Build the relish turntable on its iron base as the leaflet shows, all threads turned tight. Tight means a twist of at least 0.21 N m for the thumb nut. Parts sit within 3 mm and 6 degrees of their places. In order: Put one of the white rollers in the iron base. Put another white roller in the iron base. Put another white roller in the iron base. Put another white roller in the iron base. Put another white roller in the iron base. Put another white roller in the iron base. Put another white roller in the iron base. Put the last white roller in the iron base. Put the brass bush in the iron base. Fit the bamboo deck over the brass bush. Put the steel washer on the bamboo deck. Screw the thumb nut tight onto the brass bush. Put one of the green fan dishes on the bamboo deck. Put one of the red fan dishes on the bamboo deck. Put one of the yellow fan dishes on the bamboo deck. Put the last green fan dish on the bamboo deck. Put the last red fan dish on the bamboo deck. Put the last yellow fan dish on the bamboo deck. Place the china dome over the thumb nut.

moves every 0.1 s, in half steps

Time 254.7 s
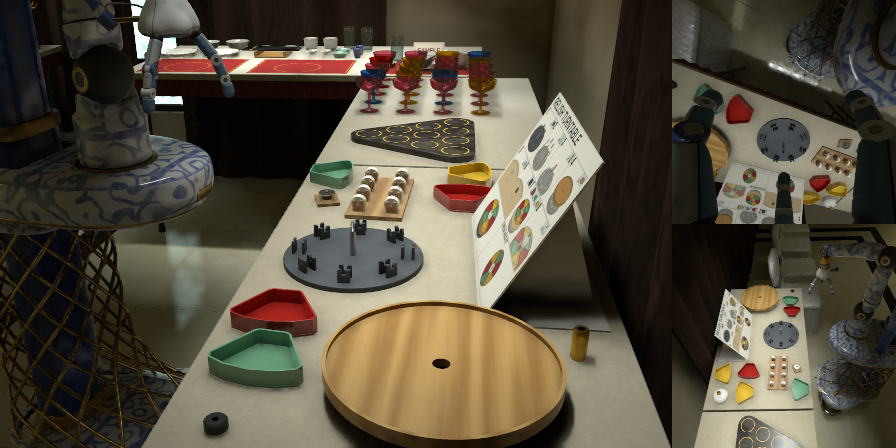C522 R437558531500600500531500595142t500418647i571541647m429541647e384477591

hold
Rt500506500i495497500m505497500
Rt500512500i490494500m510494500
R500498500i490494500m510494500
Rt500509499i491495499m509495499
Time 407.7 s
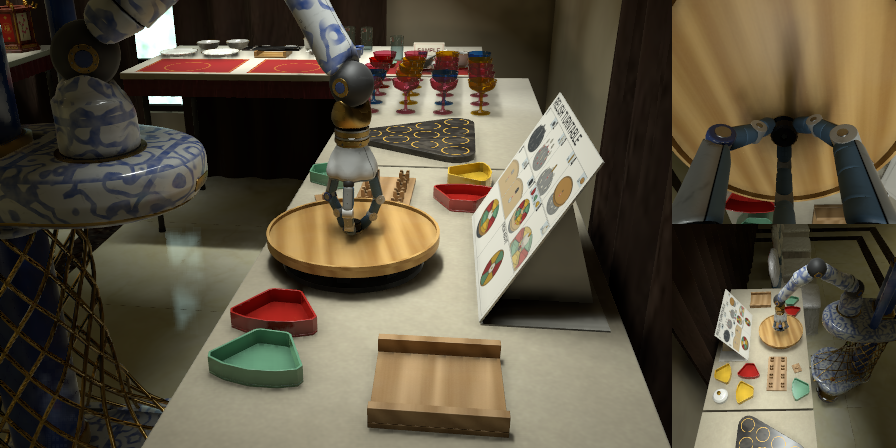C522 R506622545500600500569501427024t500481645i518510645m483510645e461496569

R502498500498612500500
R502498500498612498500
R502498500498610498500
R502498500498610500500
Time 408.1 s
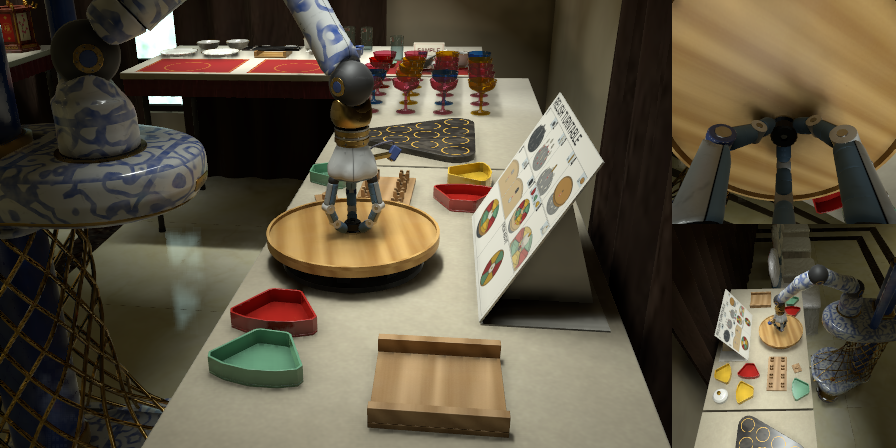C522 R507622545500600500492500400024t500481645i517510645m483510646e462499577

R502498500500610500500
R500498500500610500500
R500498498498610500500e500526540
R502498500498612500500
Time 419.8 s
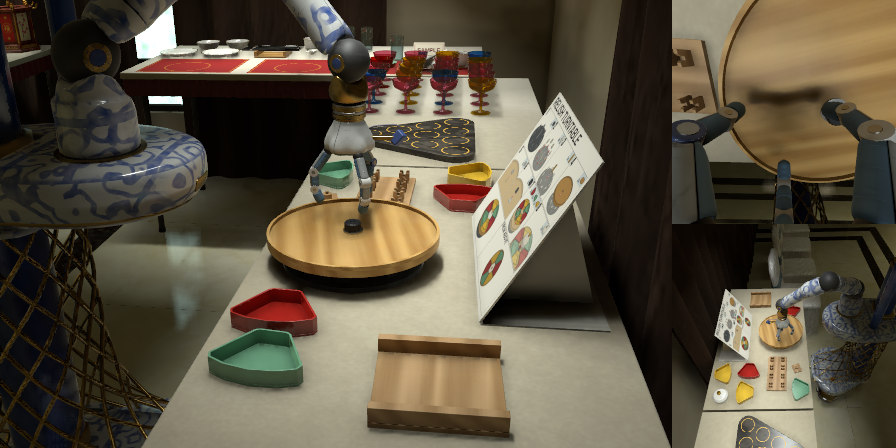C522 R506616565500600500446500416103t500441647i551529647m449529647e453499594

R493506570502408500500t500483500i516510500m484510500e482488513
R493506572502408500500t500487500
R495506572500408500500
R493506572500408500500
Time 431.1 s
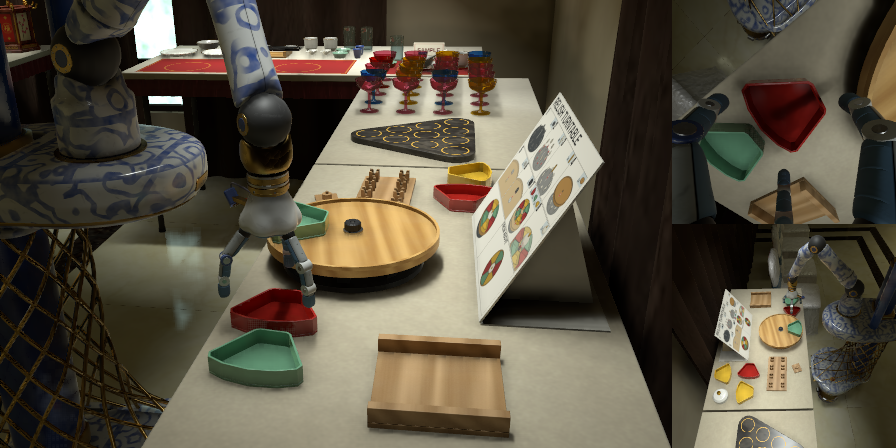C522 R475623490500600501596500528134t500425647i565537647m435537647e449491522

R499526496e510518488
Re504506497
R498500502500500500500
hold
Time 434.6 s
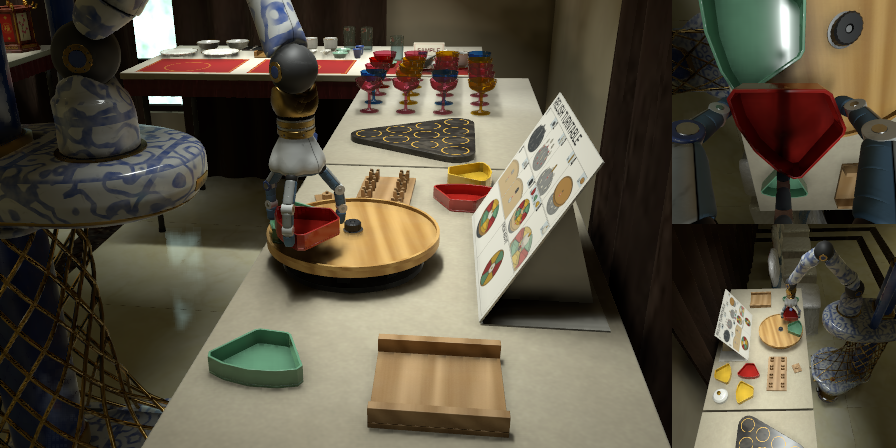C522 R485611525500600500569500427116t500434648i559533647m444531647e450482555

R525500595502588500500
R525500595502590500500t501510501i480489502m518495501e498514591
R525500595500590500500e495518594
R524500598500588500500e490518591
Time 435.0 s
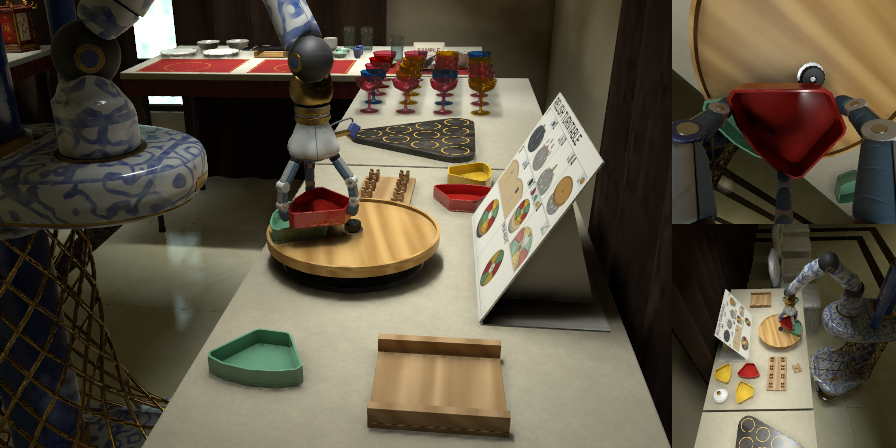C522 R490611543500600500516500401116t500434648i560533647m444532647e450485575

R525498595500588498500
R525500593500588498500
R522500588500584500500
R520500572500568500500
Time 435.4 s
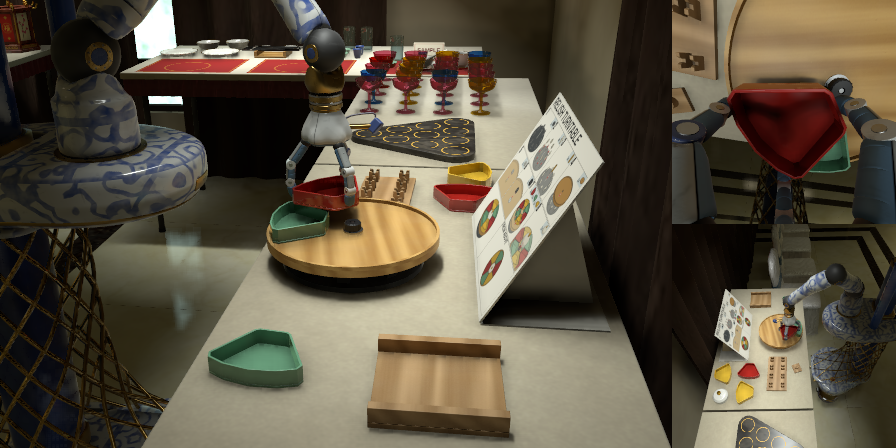C522 R496611565501600500447500415116t500434648i560533647m445532647e446490593

R514500550500548500500t501509501i478489502m517494501
R506498525500524500500
R501498508500508498500
hold
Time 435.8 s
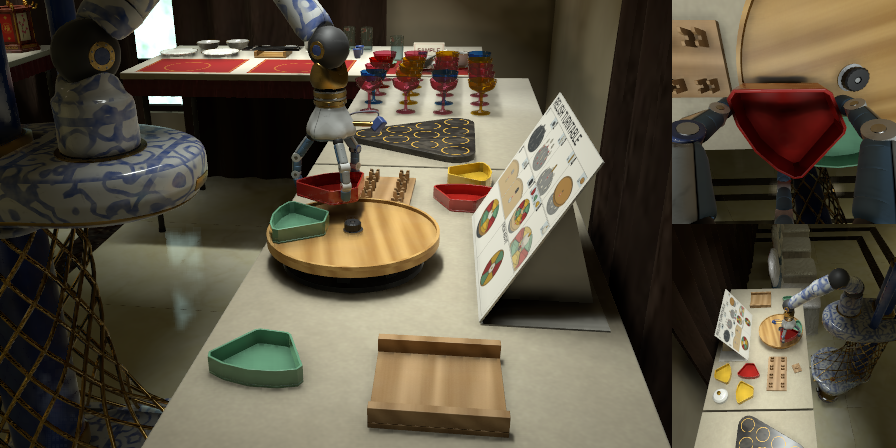C522 R498611571501600499434500425116t500434648i560533647m445532647e444493599

Rt501509501i479489501m516494501
Rt501509501
Rt501509501
Rt501509501
R500500498t501509501m516495501
Rt501509501
Rt502509501
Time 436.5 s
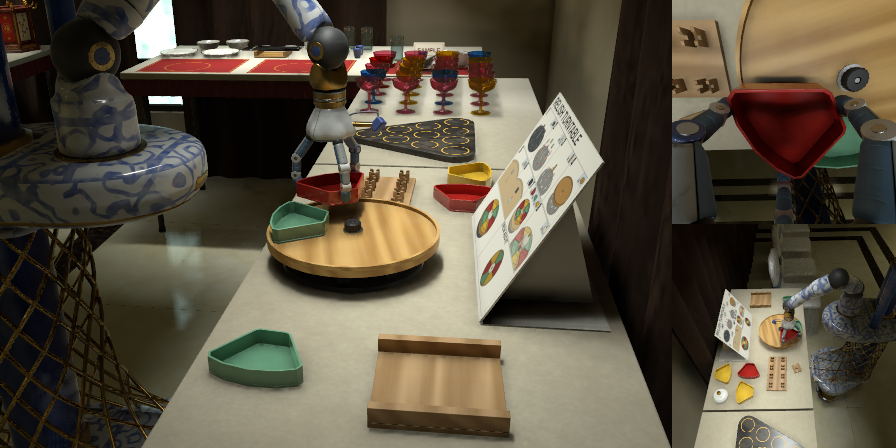C522 R498611570501600500434500425116t500434648i560533647m444532647e444493599

Rt502509501
Rt502509501
R498500502t502509501
R495506509t502509501m515495501
R495514509t502509501
R499520504t502509501
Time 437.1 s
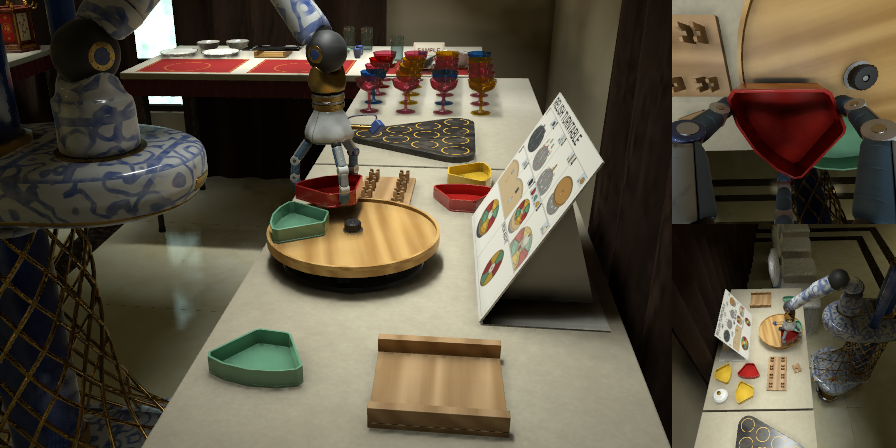C522 R497613572501600499434500424116t500434648i560533647m444532647e445493600

R500522500t502509501i478490502
R500520498t502509501
R501514496t502509501
R503508493t502509501i478489501
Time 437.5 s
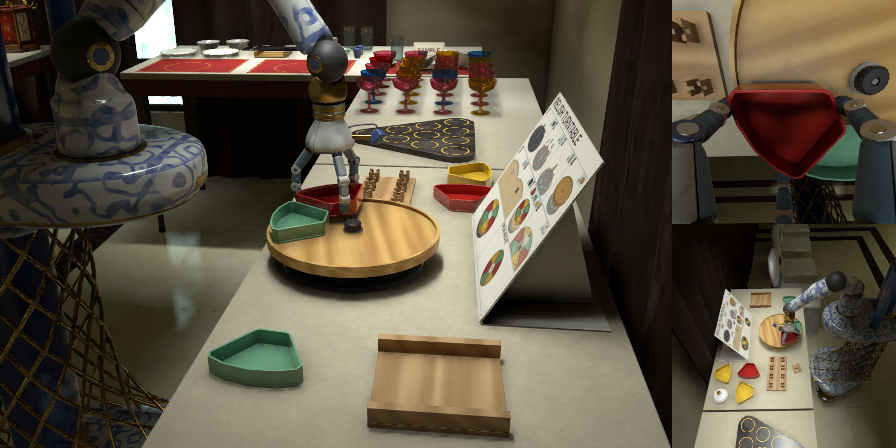C522 R497617571501600499434500425116t500434648i559533648m444532647e447496599

R501508496t502509501
R500510500t502509501
R498510500t502509501i479489501
R498510500t502509501
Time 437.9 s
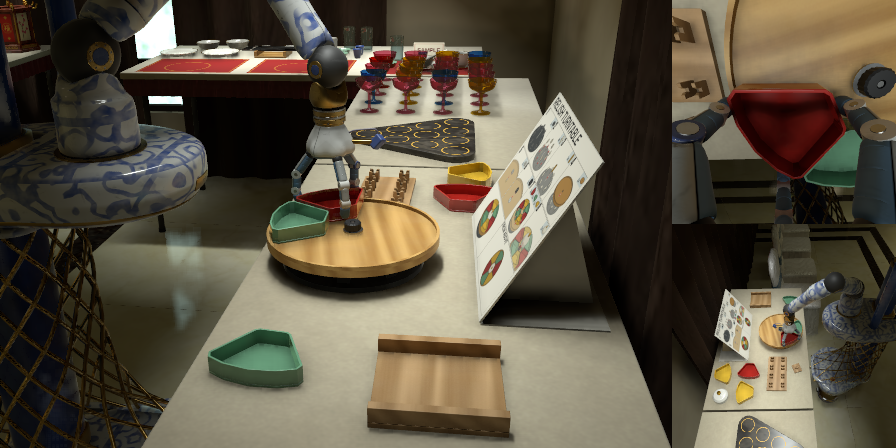C522 R497619571501600500434500424116t500434648i559533648m444532647e448497599

R498508500t502509501
R498504500500498498500t502509501m516496501
Rt501504501i489494502m508498501
R498500500t500501500i500500501m500500501
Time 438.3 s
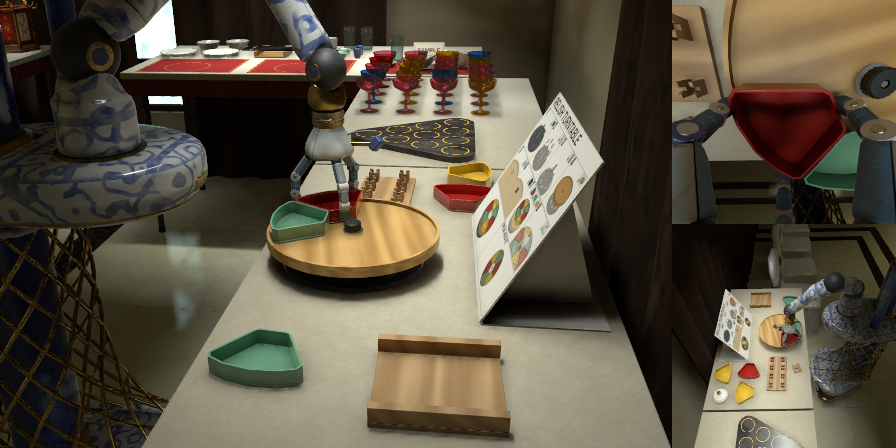C522 R497621571502600499435501424117t500434648i560533648m444532647e449497599

Rt500499500i501501500m499501500
Rt500498500i501501500m499501500
Rt500497500i501501500m498501500
Rt500497500i502501500m498501500
Rt500495500i504503500m495504500
Rt500496499m495503499
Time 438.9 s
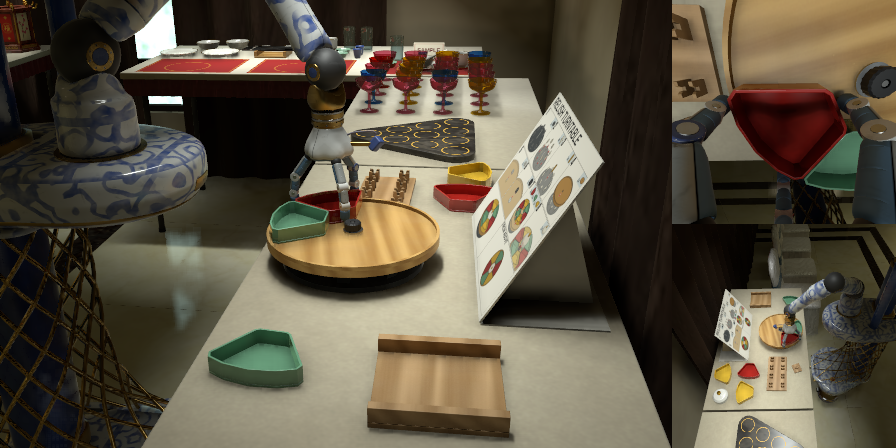C522 R497621571502600499435501424128t500428648i565537647m439535648e449497599

Rt500497499i501501499m496503499
Ri499500499
hold
hold
R500476500
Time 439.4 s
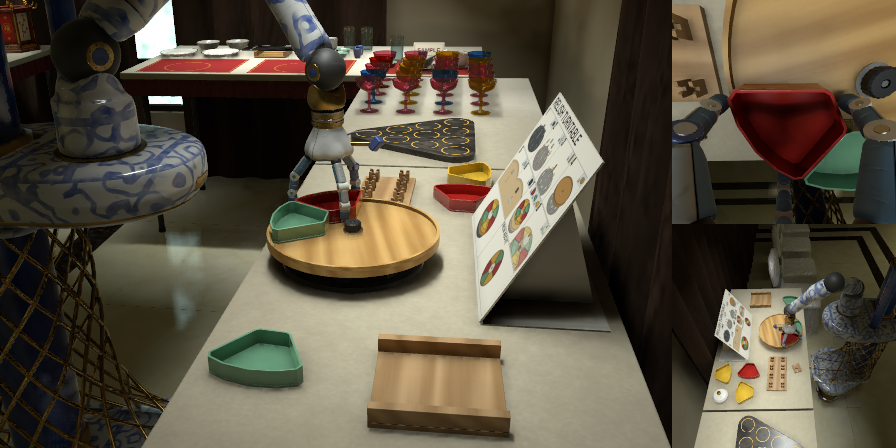C522 R497620571502600499435501424132t500426647i564537647m436537647e449497599

R500454500
R500448500
R500454500
R500472500e483492507
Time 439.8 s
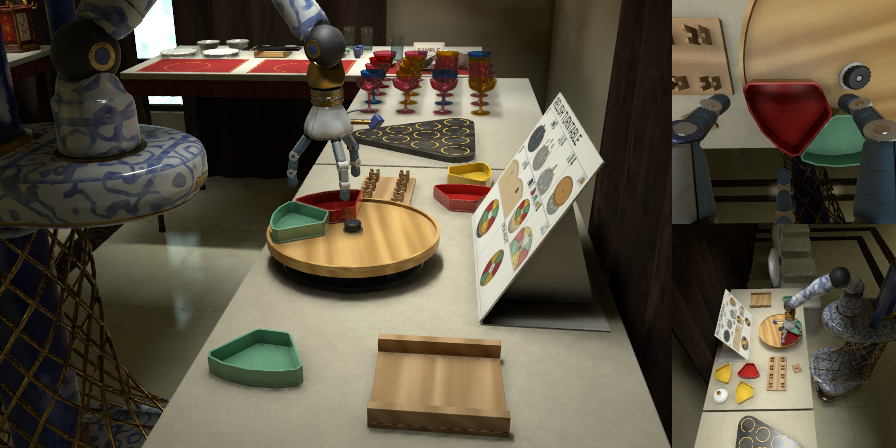C522 R497610571502600499435501424132t500426647i564537646m436537647e443491599

Re495502507
hold
hold
hold
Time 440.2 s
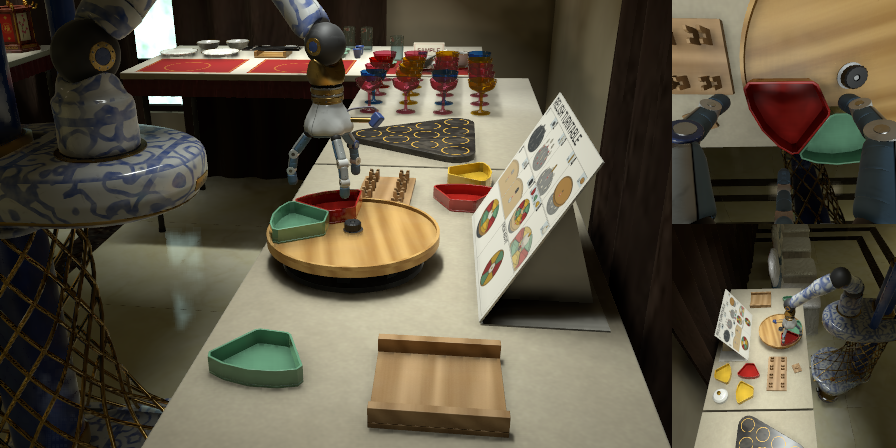C522 R497609571502600499435501424132t500426647i564537646m436537647e443491599

B503504500
B509512500
B516522500
B523530500
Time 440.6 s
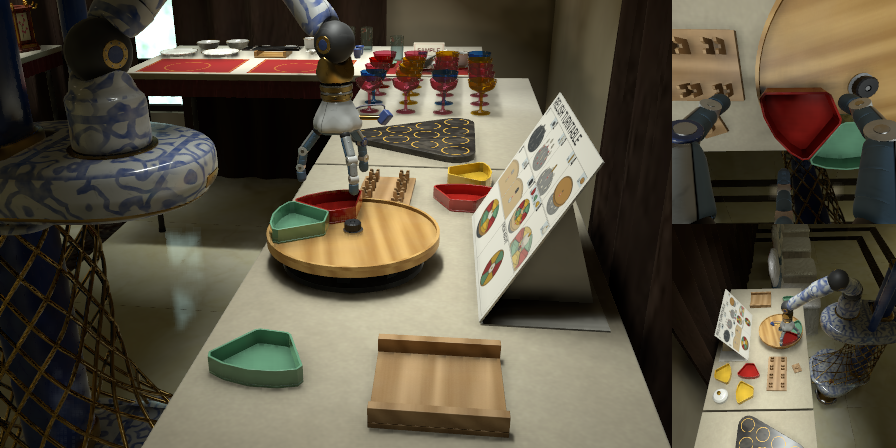C522 R503609577502600499435501424132t500426647i564537646m436537647e447491604

B528536499
B532542499
B536547499
B539551500
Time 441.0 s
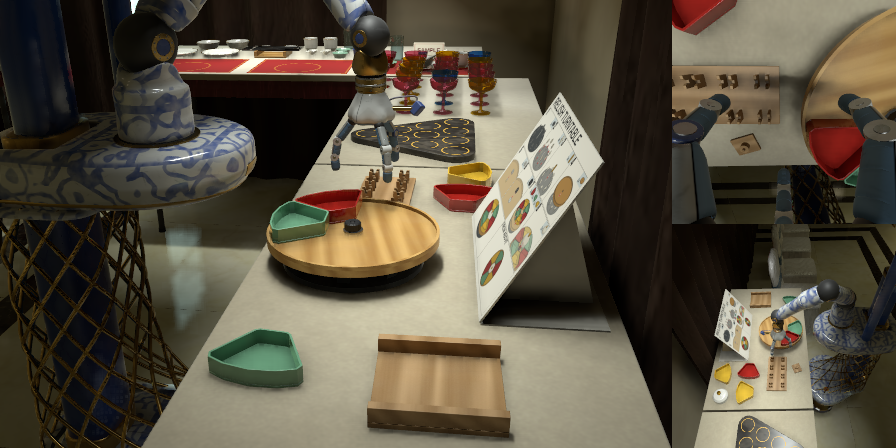C522 R517609590502600499435501424132t500426647i564537646m436537647e463491619

B540553500
B540553499
B539552499
B538549499
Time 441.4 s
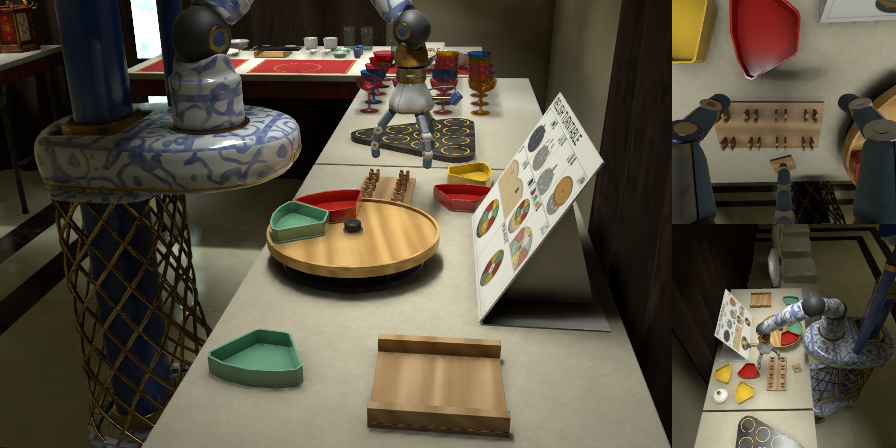C522 R541610612502600499435501424132t500426647i564537646m436537647e484492639

B535545500
B530540500
B525534500
B520526499
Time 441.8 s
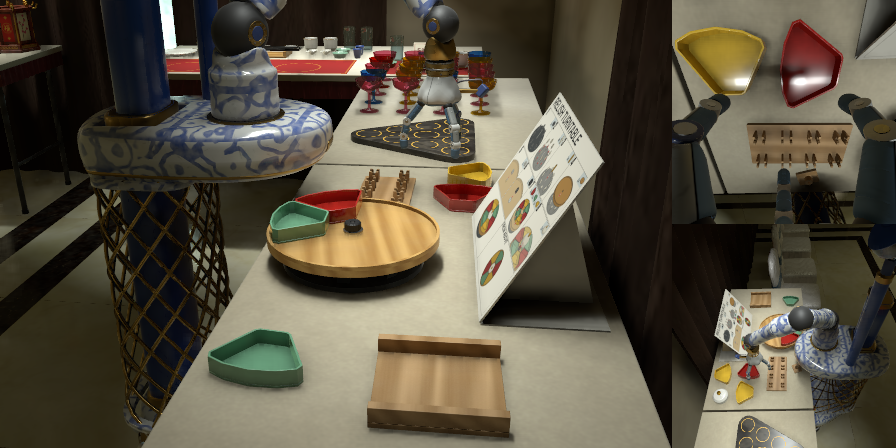C522 R555610625502600499435501424132t500426647i564537646m436537647e501492654

B514518499
B507509500
hold
hold
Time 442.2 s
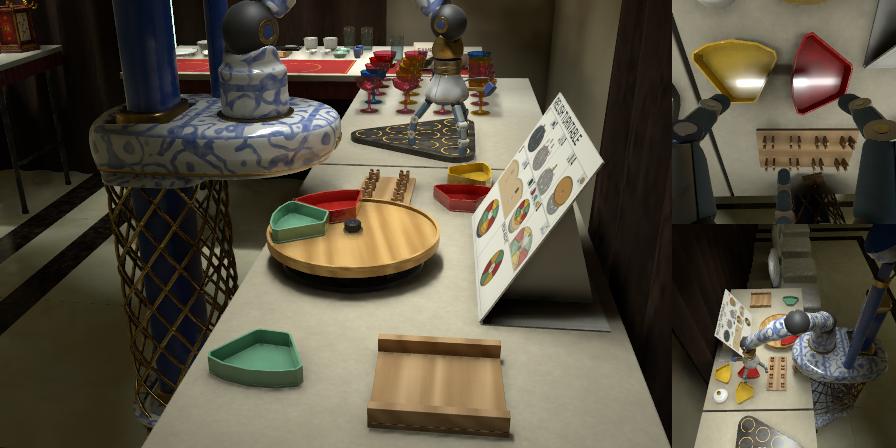C522 R559609629502600499435501424132t500426647i564537646m436537647e505492658

hold
hold
R525508490500484500500t500499500i501501500m499501500
R551518478500464500500
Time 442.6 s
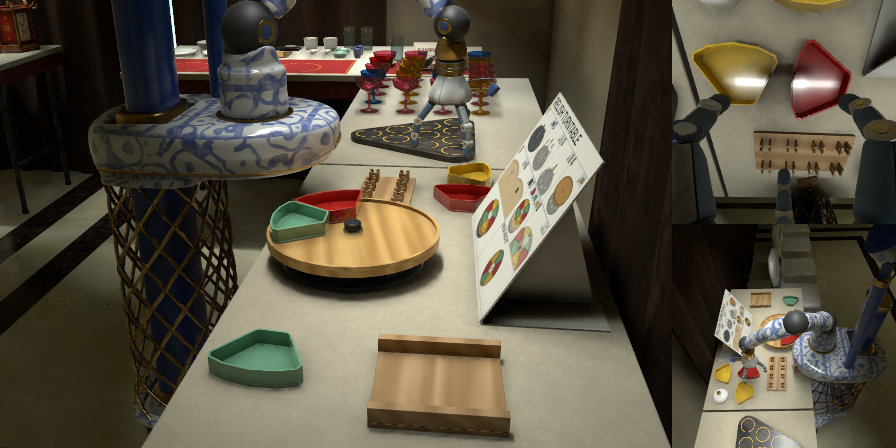C522 R563611628502600499441500419133t500426647i565537646m436537647e507492657

R580530467500444502500t500499500
R597536460500432502500
R607538457502426500500
R610538456502422500500
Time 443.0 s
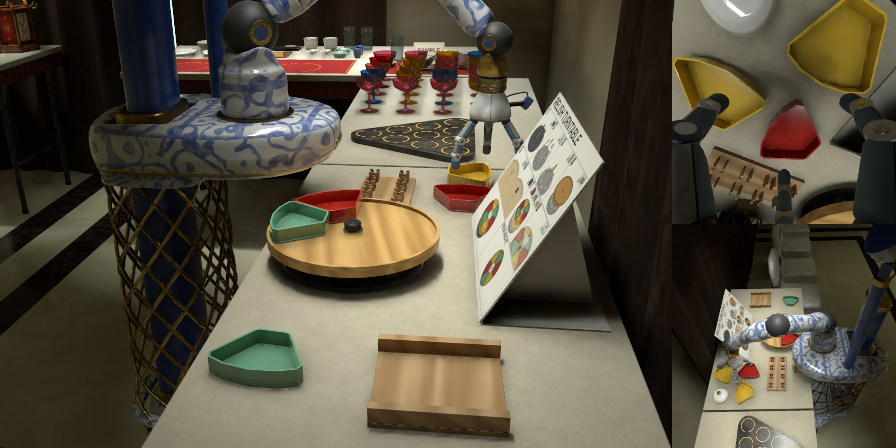C522 R584618619500600500489500401135t500425647i565538646m435538647e523504647

R610538454502422500500
R603538457502428498500e559584440
R582530467500444498500e542572449
R557520479500460498500e528554461
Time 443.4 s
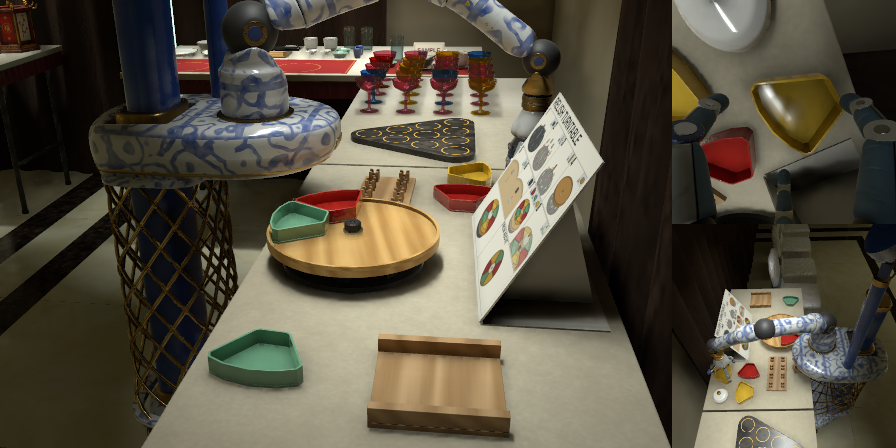C522 R603626611499600500536500407135t500425647i565538646m435538647e536521634

R530510487502478498500
hold
R502498500
hold
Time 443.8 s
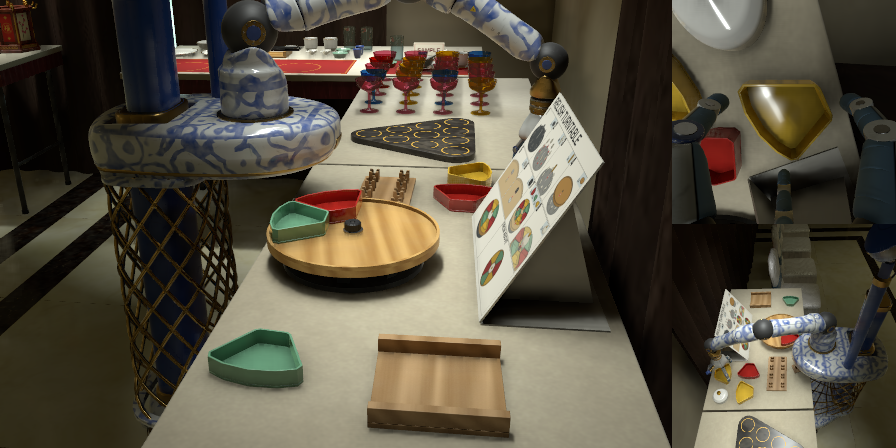C522 R606626610500600500542500409135t500425647i565538646m435538647e537525631

R500502500
R498516500
R498528500
R498534500500498498500
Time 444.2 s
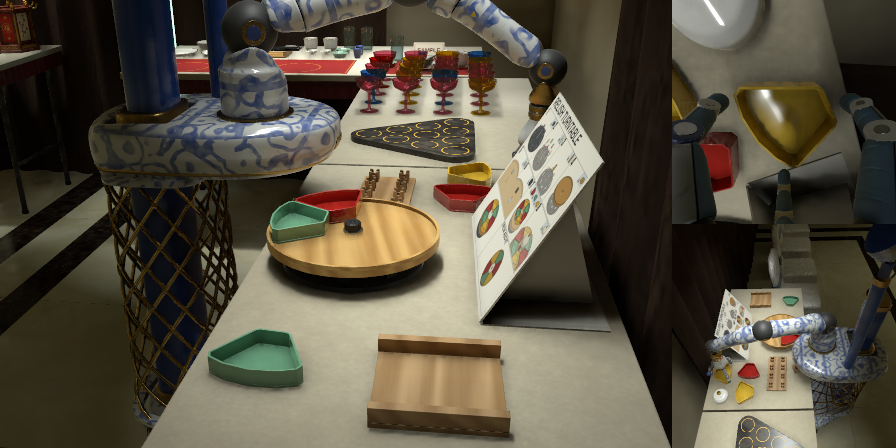C522 R605631610500600500542500409135t500425647i565538646m435538647e538527631

R498532500
R498520498
hold
R500500500
Rt500503500i497498500m502499500
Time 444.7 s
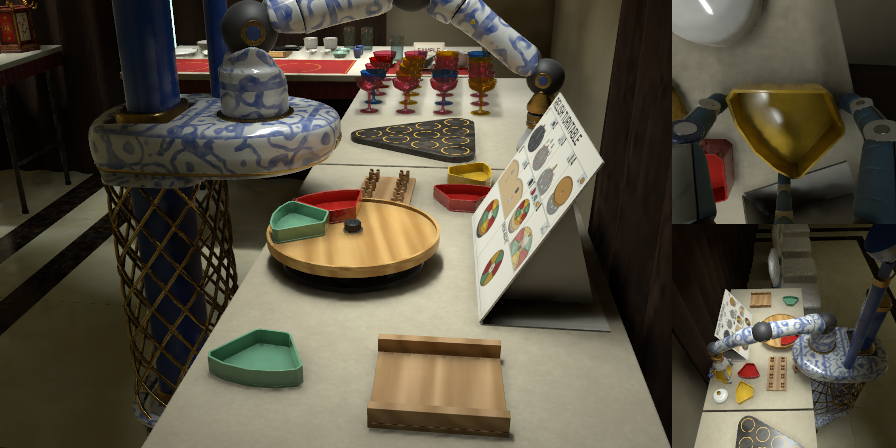C522 R605634609500600500542500409135t500425647i565538646m435538647e539529631

Rt500509500i492495500m507496500
Rt500512500i489494500m510494500
Ri490494500m510494500
Rt500500501i499499500m501500500
Rt500500501i492494502m506497502
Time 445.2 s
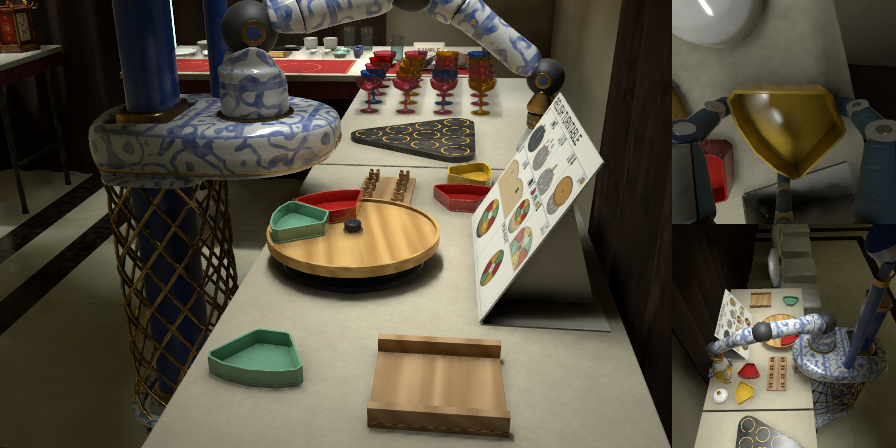C522 R605634610500600500542500409120t500432647i559534646m441534646e539529631

Rt500506502i484490502m514493502
Rt500512502i479488502m519490502
Rm518492501
Rt500512501
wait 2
R498476500
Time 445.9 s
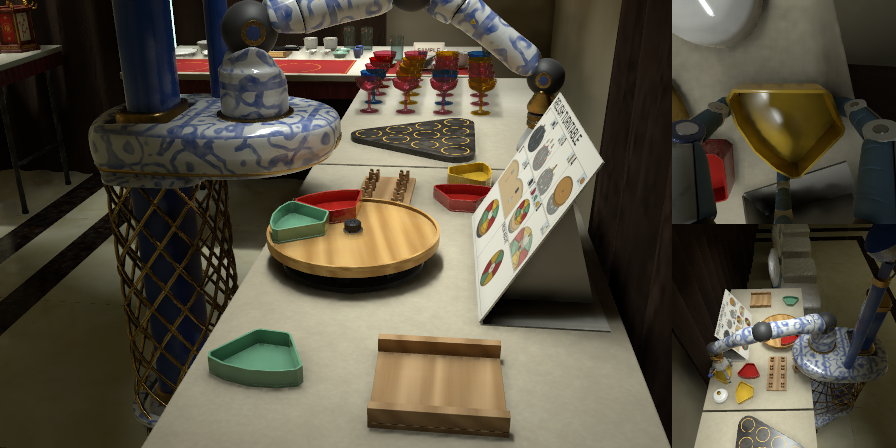C522 R605634610500600500542500409117t500433648i558533647m443532647e539529631

R496448501500502500500
R486422502500508500500
R472410502498516500500
R448418504498528500500
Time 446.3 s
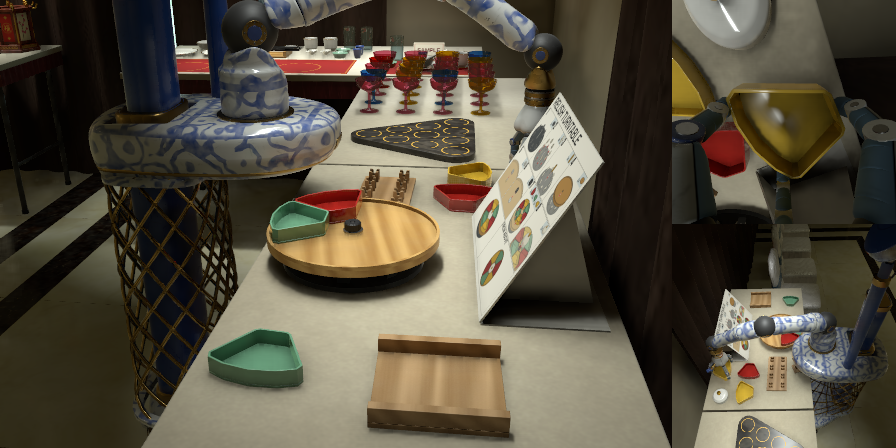C522 R603622610501600500538500408117t500433648i558533647m443532647e534517633

R426436506500542502500
R409462502500554502500e449430538
R400484496500560502500i480488501m518494501e451444538
R398496480500566502500
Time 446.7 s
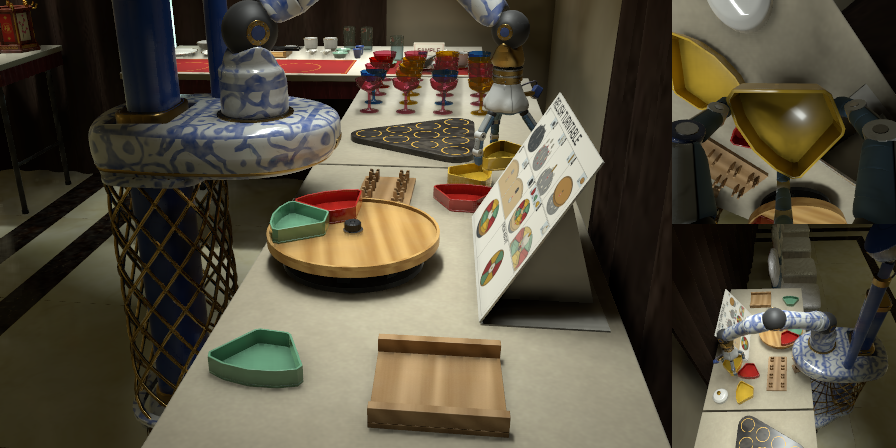C522 R584611611501600500500500400117t500433648i558533647m443532647e524501641

R401498463498570502500
R405500450498572502500
R410500443498572502500
R413500437500572500500
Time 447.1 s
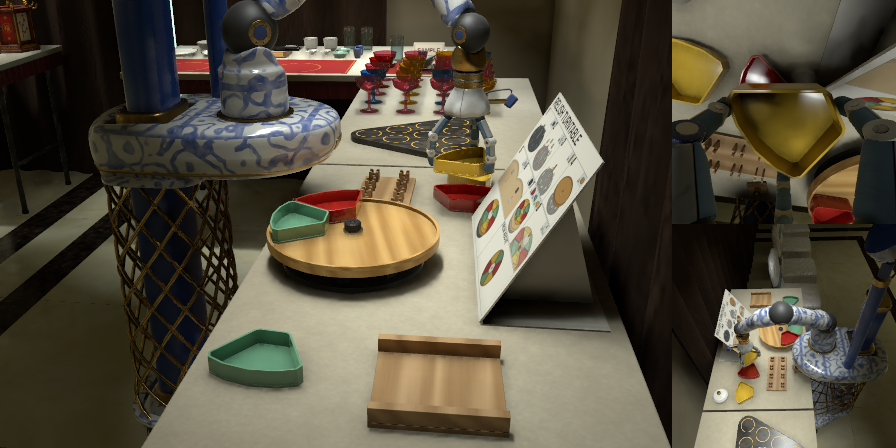C522 R563611601501600500449500414117t500433648i559533647m443532647e518493641

R417500434500572500500
R420500432498570502500
R422500431498568502500
R422500429500568502500e508498474
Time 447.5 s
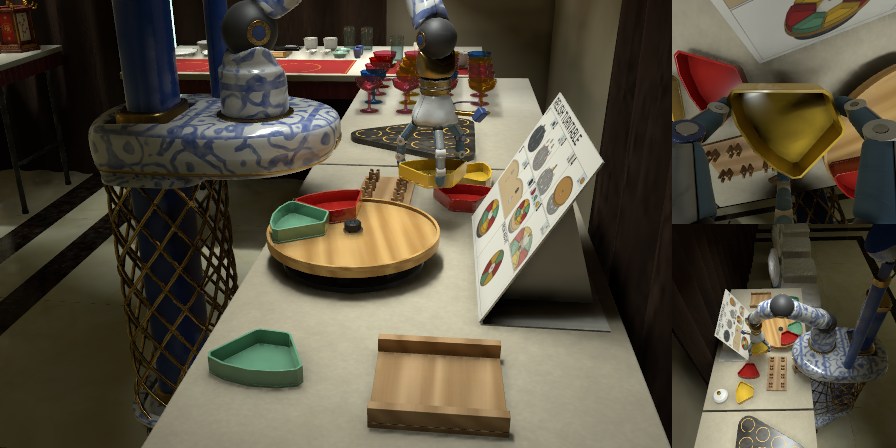C522 R547611588501600500416501446117t500433648i559533647m443532647e516489635

R424498427500568502500
R428500428498566502500
R432500430498564502500
R445500444498552500500
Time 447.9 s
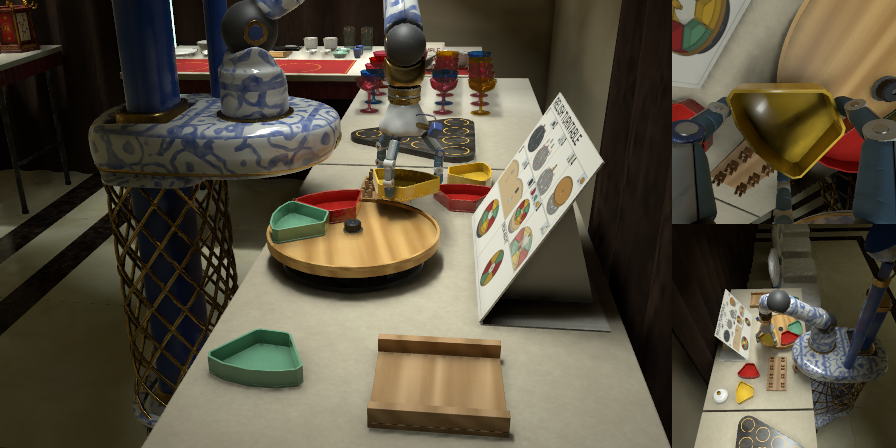C522 R529611571500600500400500501117t500433648i559533647m443532647e519489627

R461500462500536500500
R481498481500518502500
R493498493
R500500500498500500500
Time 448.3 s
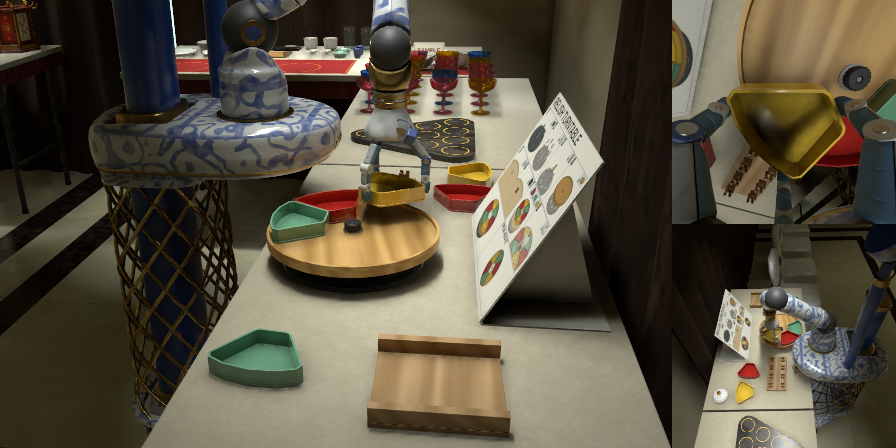C522 R524611566500600500402500518117t500433648i559533647m443532647e520490623

hold
hold
R500504502
R501510504
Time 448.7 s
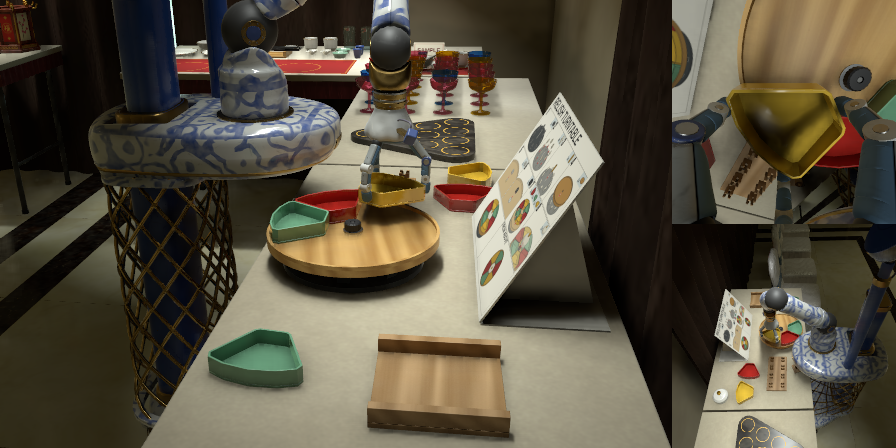C522 R524612566500600499402500518117t500433648i559533647m443532647e520490623

R501516504
R500520502t501510501i480487501m518495501
R500522500
R500518498
